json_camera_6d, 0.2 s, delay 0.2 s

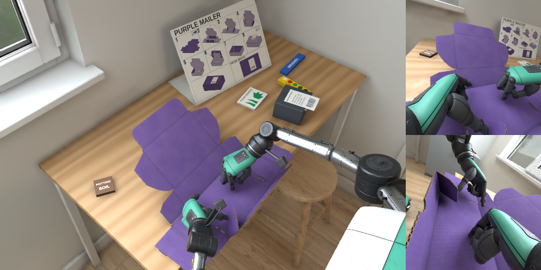R 95 166 1214, -10 75 65, -91 19 -37, 0, tips 21 44 80, 17 48 125, 6 44 75, -10 40 66, -22 39 59. L 21 212 1140, 49 5 87, 75 49 -45, 68, tips 15 11 123, 15 -101 125, 7 -44 75, -10 -40 66, -21 -39 60. Base. Camera 1014, 0 -68 -73
{"right": {"position": [0.095, 0.166, 1.214], "rotation": [0.400, 0.628, -0.667, -0.911, 0.191, -0.366], "gripper": 0.000, "thumb": [0.021, 0.044, 0.080], "index": [0.017, 0.048, 0.125], "middle": [0.006, 0.044, 0.075], "ring": [-0.010, 0.040, 0.066], "little": [-0.022, 0.039, 0.059]}, "left": {"position": [0.021, 0.212, 1.140], "rotation": [0.451, -0.871, -0.197, 0.749, 0.489, -0.447], "gripper": 0.068, "thumb": [0.015, 0.011, 0.123], "index": [0.015, -0.101, 0.125], "middle": [0.007, -0.044, 0.075], "ring": [-0.010, -0.040, 0.066], "little": [-0.021, -0.039, 0.060]}, "base": [0.000, 0.000, 0.000]}

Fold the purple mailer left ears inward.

{"right": {"position": [0.092, 0.176, 1.222], "rotation": [0.403, 0.625, -0.669, -0.911, 0.199, -0.362], "gripper": 0.000, "thumb": [0.021, 0.044, 0.080], "index": [0.013, 0.072, 0.128], "middle": [0.006, 0.044, 0.075], "ring": [-0.010, 0.040, 0.066], "little": [-0.022, 0.039, 0.059]}, "left": {"position": [-0.024, 0.249, 1.090], "rotation": [0.447, -0.872, -0.199, 0.749, 0.487, -0.449], "gripper": 0.070, "thumb": [0.016, 0.012, 0.123], "index": [0.015, -0.105, 0.123], "middle": [0.007, -0.043, 0.075], "ring": [-0.010, -0.040, 0.066], "little": [-0.021, -0.039, 0.060]}, "base": [0.000, 0.000, 0.000]}
